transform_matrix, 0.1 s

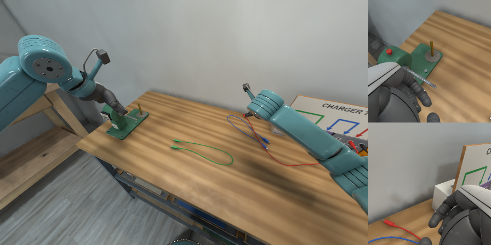R 595 -309 119, 56 9 -82, 16 -99 0, 10, tips 18 29 106, 17 65 108, 6 44 74. L 504 200 202, -7 -58 -81, -76 -50 42, 5, tips 18 -33 107, 18 -62 108, 6 -43 74. Base. Head 0 43. Camera 168 0 473, 73 0 -68, 0 -100 0
right matrix: 0.811 0.165 0.561 0.595 0.135 -0.986 0.095 -0.309 0.569 -0.002 -0.822 0.119; gripper: 0.010; thumb: 0.018 0.029 0.106; index: 0.017 0.065 0.108; middle: 0.006 0.044 0.074
left matrix: 0.652 -0.755 -0.066 0.504 -0.642 -0.505 -0.577 0.200 0.403 0.419 -0.814 0.202; gripper: 0.005; thumb: 0.018 -0.033 0.107; index: 0.018 -0.062 0.108; middle: 0.006 -0.043 0.074
base: 0.000 0.000 0.000
head: 0.000 0.750

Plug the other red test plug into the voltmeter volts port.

right matrix: 0.814 0.144 0.563 0.624 0.118 -0.990 0.083 -0.321 0.569 -0.001 -0.822 0.097; gripper: 0.003; thumb: 0.018 0.033 0.105; index: 0.018 0.061 0.106; middle: 0.006 0.044 0.073
left matrix: 0.652 -0.755 -0.066 0.504 -0.642 -0.505 -0.577 0.200 0.402 0.419 -0.814 0.202; middle: 0.006 -0.043 0.073
